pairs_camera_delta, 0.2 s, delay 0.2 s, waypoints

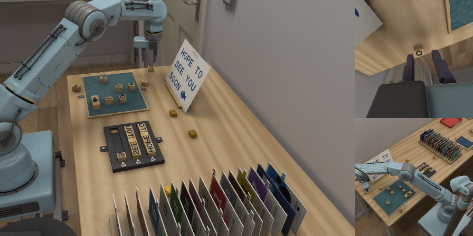R -99 -244 1328, -5 80 60, -100 -2 -6, 34. Camera 632, 5 -81 -58

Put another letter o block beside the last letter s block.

position x=+1 y=+2 z=+28 rotation rx=-0.7 ry=+0.5 rz=+0.0
